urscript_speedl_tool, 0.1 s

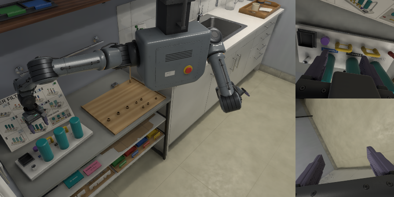R 658 1052 1214, 68 70 21, -65 71 -26, 94. L -608 951 871, 0 100 0, 63 0 77, 72. Base. Camera 1118, 0 65 76, 100 0 0

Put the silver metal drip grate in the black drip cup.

speedl(in_tool([0.000, 0.000, 0.000, 0.00, 0.00, 0.00]), a=5) # right
rq_move(0) # right
speedl(in_tool([-0.001, 0.010, -0.005, 0.02, 0.01, 0.00]), a=5) # left
rq_move(60) # left
set_base([0.000, 0.000, 0.00])
